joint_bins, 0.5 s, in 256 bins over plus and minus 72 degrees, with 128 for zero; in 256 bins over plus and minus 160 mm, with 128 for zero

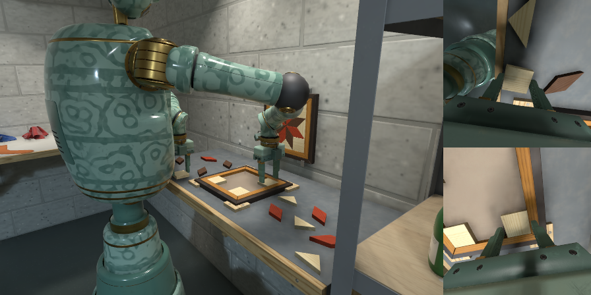R joints 80 38 -104 94 -127 81 -52, 456 -193 900, 0 0 -100, 100 0 0, 58. L joints 73 27 -113 129 82 -94 43, 241 88 893, 0 0 -100, 100 -8 0, 54. Torso joints 412. Base. Camera -226 -869 1275, 55 79 -26, 81 -58 -2

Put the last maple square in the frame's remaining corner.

131 159 124 153 124 126 126 116 135 121 138 116 144 127 86 120 129 128 128 128
